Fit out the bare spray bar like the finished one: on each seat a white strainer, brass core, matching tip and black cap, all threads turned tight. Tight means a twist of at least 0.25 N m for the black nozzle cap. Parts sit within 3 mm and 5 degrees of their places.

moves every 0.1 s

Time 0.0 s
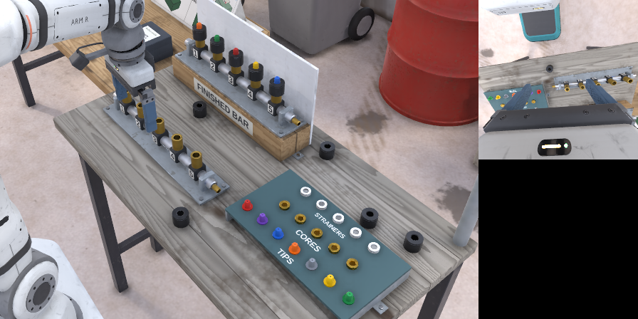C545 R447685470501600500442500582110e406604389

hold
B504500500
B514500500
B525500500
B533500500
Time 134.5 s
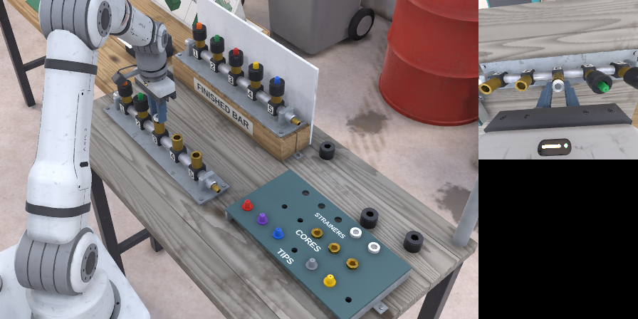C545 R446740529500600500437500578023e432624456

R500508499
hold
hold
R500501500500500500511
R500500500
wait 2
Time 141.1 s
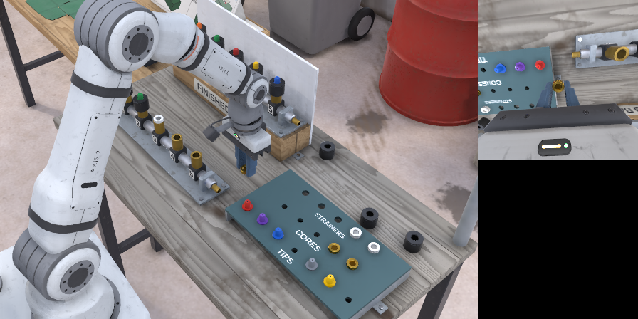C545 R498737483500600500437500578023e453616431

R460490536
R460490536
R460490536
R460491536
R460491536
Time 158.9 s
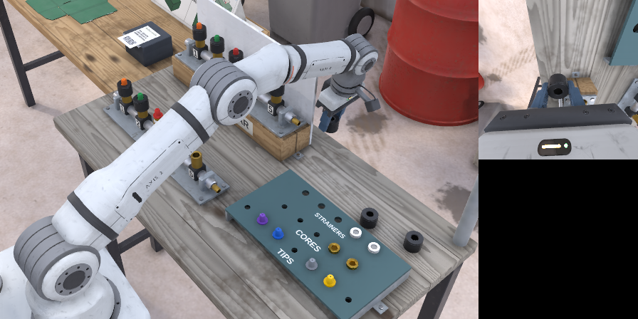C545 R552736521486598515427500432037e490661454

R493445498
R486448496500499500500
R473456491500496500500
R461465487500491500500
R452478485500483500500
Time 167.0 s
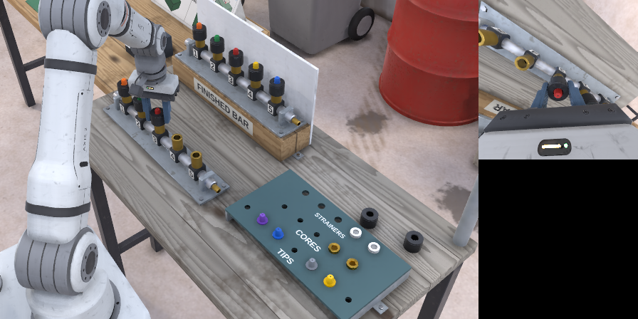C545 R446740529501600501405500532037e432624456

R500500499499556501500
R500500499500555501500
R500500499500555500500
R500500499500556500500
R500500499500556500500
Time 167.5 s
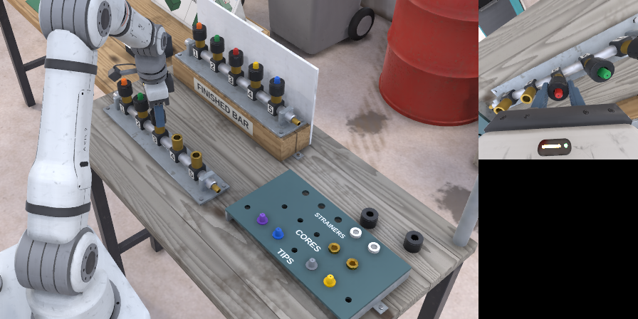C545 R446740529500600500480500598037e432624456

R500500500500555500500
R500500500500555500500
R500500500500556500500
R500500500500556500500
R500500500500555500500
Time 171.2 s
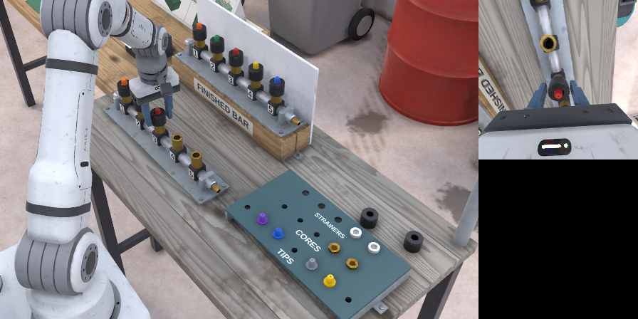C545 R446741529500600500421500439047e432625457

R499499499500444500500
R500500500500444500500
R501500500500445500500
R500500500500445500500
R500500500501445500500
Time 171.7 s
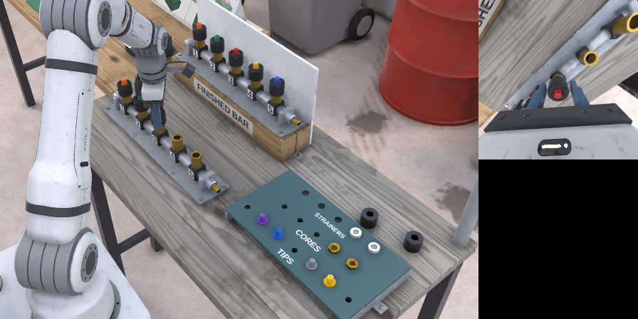C545 R446741529500600500513500401047e432625457

R500500500501444500500
R500499500500444500500
R500500500500445500500
R500500500500457500500
R500500499500479500500
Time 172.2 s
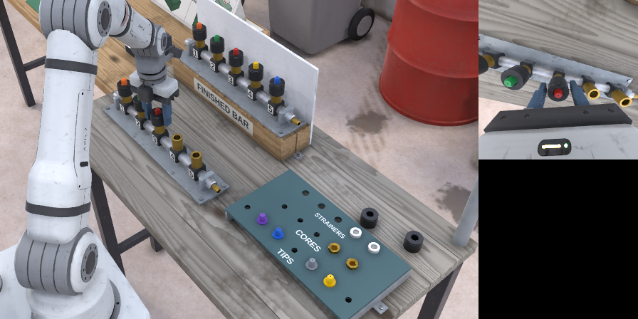C545 R446741529500600500589500455047e432625457

hold
hold
R500499500500501500460
R500499500500500500460
R500500500500500500460
R500500500500500500460
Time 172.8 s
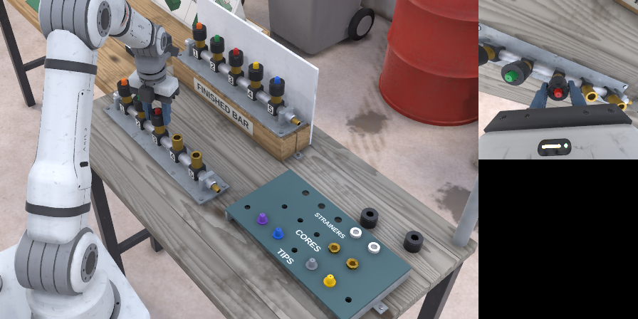C545 R446741529500600500591500459038e432624457

R500500500500500500462
hold
R500500500500513500500
R500500500500535500500
R500500500500550500500
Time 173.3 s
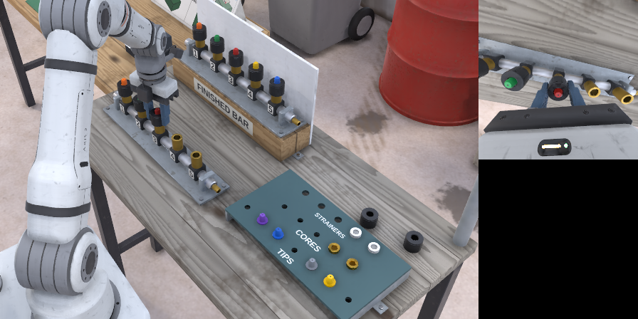C545 R446741529500600500579500439037e432624457

R500500500500555500500
R500500500500555500500
R501500500500555500500
R501500500500556500500
R501500500500556500500
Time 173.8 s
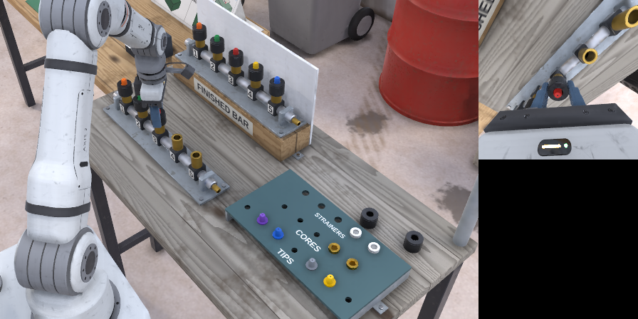C545 R446741529500600500487500401037e432624457

R501500500500555500500
R501500499499555500500
R501500499499556500500
R500500499499556500500
R500500499499555500500
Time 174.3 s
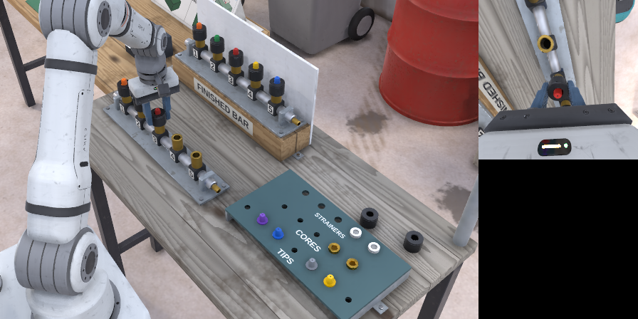C545 R446741529500600500408500461037e432624457

R500500499499555500500
R500500499499556500500
R500500499499556500500
R500500499499555500500
R500500499499555500500
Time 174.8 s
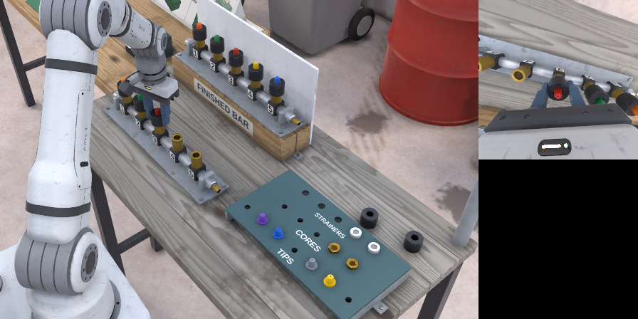C545 R446741529500600500420500560037e432625457

R500500499500556500500
R500500499500556500500
R500500499499555500500
R500500499499555500500
R500500500500556500500
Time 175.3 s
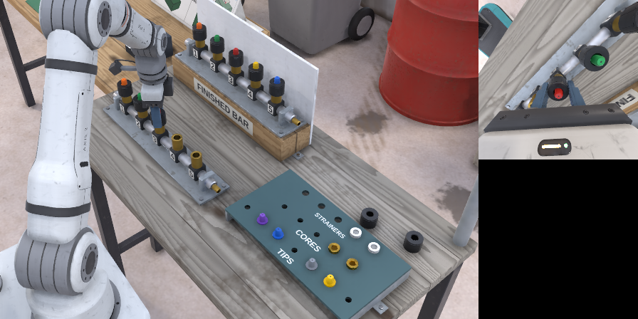C545 R446741529500600500511500599037e432625457

R500500500500556500500
R500500500499555500500
R500500500499555500500
R500500500500556500500
R500500500500556500500
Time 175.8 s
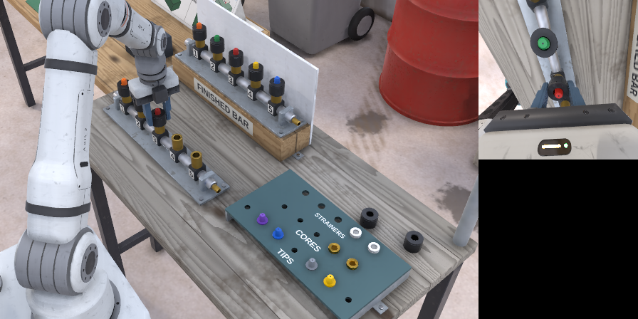C545 R446741529500600500592499540037e432625457

R500500500500543500500
R500500500500521501500
hold
hold
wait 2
R500500500500500501510
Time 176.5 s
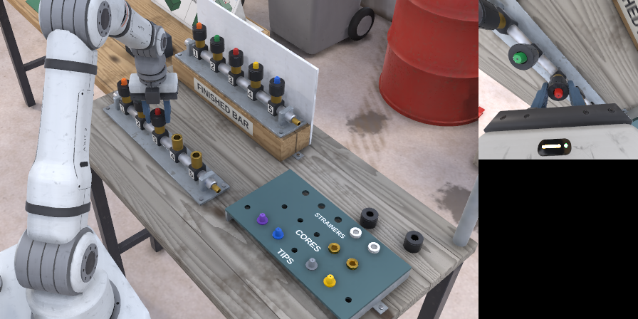C545 R446741529500600500600500502037e432625457

hold
hold
hold
R500500500500487500500
R500500500500465500500
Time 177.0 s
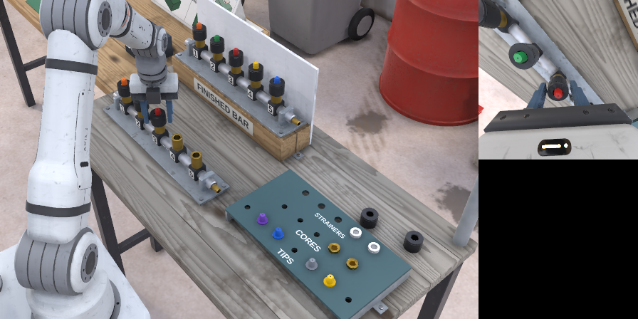C545 R446741529500600500600500509047e432625457

R500500500500450500500
R500500500500445500500
R499500500500444500500
R499500500500445500500
R500500500500445500500
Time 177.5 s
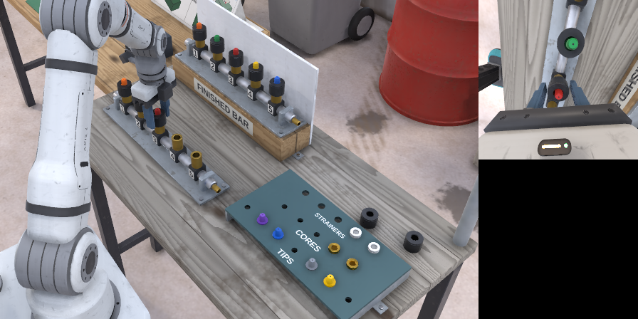C545 R446741529500600500546500589047e432625457

R500499499500445501500
R500499500500444501500
R500500500500444500500
R500500500500445500500
R500500500500445500500
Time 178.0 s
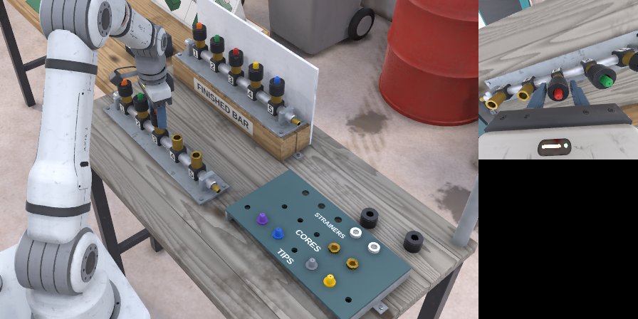C545 R446741529500600500447500585047e432625457

R500500500500445500500
R500500499500444500500
R500500499500444500500
R500499500500445501500
R500499500500445501500
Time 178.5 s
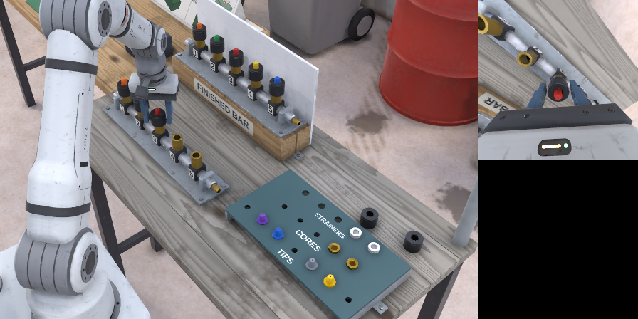C545 R446741529500600500400500497047e432625457

R500500500501445500500
R500500500501445500500
R500500500500444500500
R500500500500444500500
R500500500500445500500
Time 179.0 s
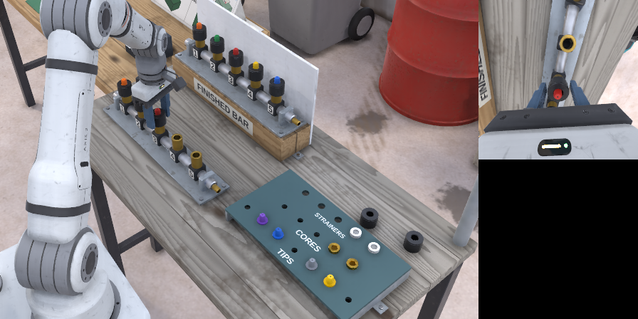C545 R446741529500600500453500412047e432625457

R500499500500445500500
R500500500500444500500
R500500500501444500500
R500500500501445500500
R500499500500445500500
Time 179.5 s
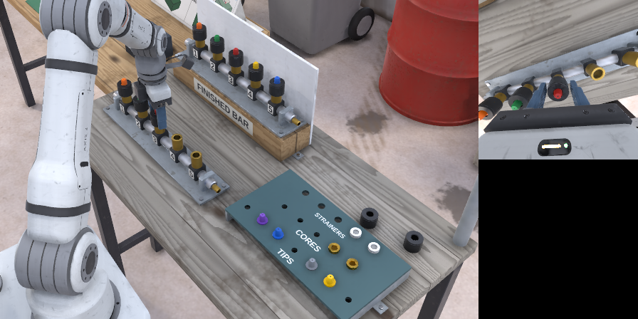C545 R446741529500600500552500415047e432625457

R500500500500445500500
R500500500500457501500
R500500499500479500500
hold
hold
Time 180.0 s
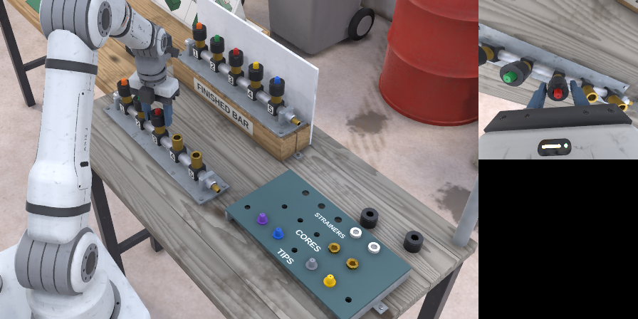C545 R446741529500600500591500459047e432625457

R500499500500500501460
R500499500500500501460
R500500500500500500460
R500500500500500499462
hold
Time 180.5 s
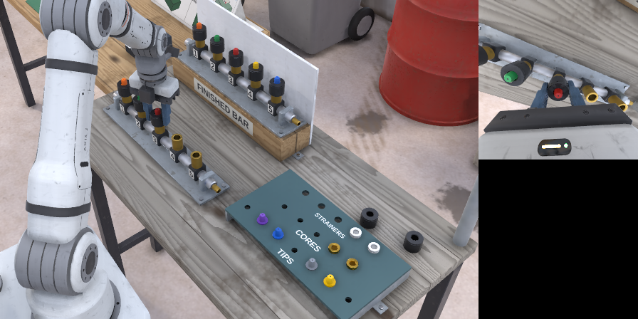C545 R446741529500600500591500460037e432625457

hold
R500500500500513500500
R500500500500535500500
R500500500500550499500
R500500500500555499500
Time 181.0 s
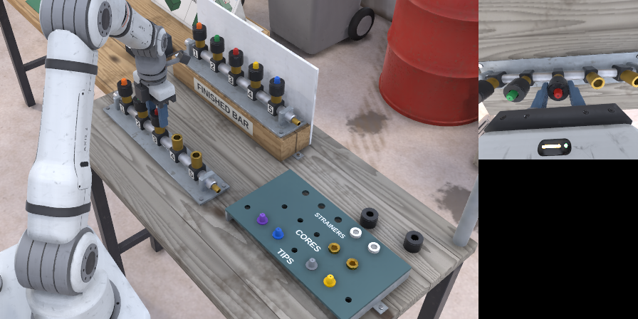C545 R446741529500600500557501418037e432625457

R500500500499555500500
R501500500499555500500
R501500500499556500500
R501500500499556500500
R501500499499555500500
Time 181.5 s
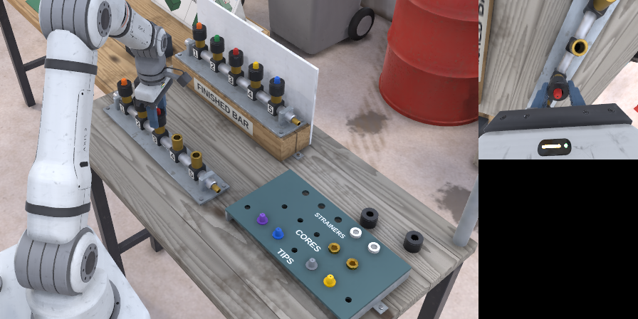C545 R446741529500600501458501409037e432625457

R500500499499555500500
R500500499499556500500
R500500499499556500500
R500500499499556501500
R500500499499556501500
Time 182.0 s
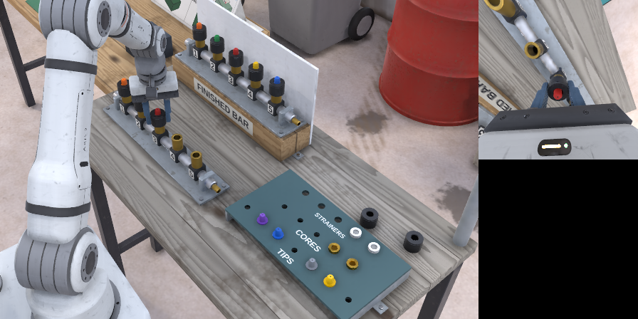C545 R446741529501600501400501491037e432625457

R500500499499555501500
R500500499499555501500
R500500499499556501500
R500500499500556501500
R500500499500555501500
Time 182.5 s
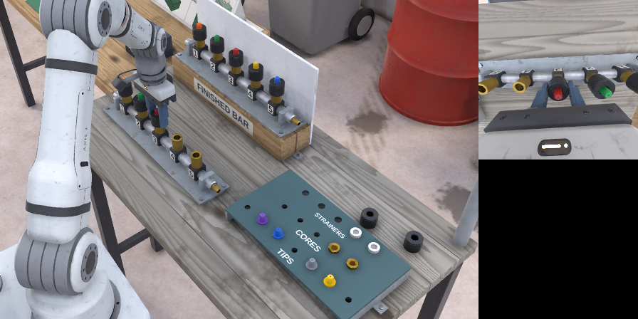C545 R446741529500600500442500581037e432625457

R500500499500555500500
R500500499500556500500
R500500500500556500500
R500500500500555500500
R500500500500555500500
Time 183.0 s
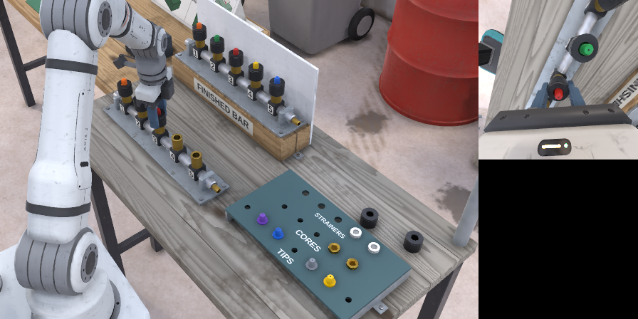C545 R446741529500600500541500591037e432625457

R500500500500556500500
R500500500500556500500
R500500500500555500500
R500500500500555500500
R500500500500543500500
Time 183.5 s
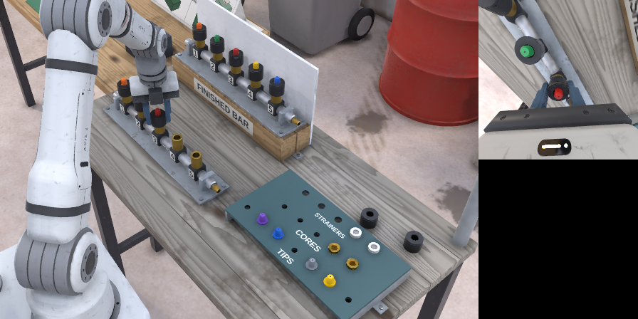C545 R446742529500600500599500513037e432625457

R500500500500521500500
R500500500500506500500
hold
hold
R500500500500500500510
hold
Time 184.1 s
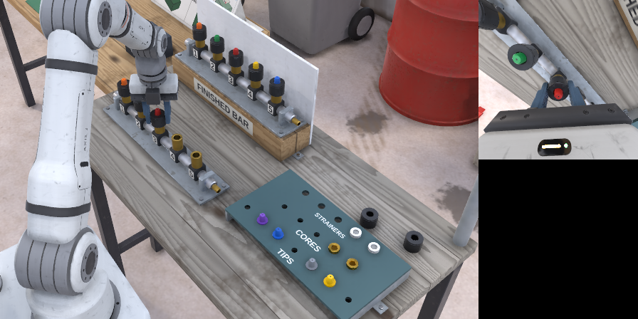C545 R446742529500600500600500502037e432625457

hold
hold
R500500500500488500500
R500500500500466500500
R500500500500451500500
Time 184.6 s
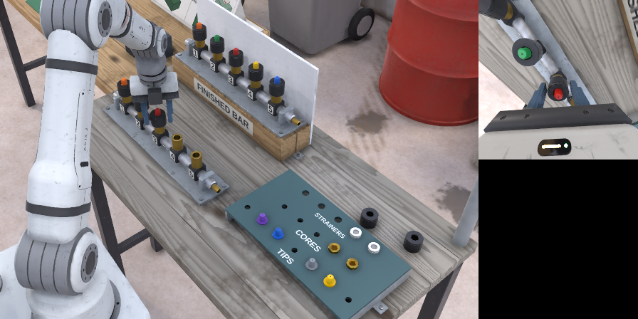C545 R446742529500600500597500525047e432625457

R500500500500447500500
R500499500500447500500
R500499500500447500500
R500500500500447500500
R500500500500447500500
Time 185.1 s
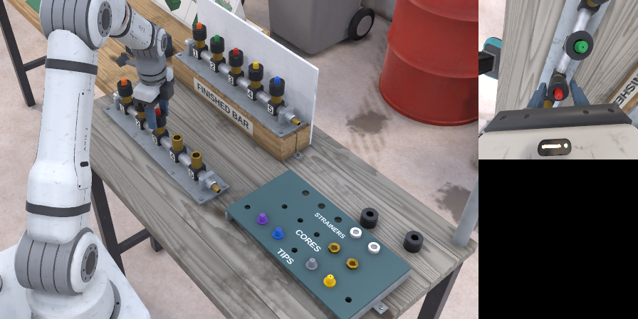C545 R446742529500600500532500595047e432625457

R500500499500446501500
R500500499500446501500
R500500500500447500500
R500500500500447500500
R500500500500459500500
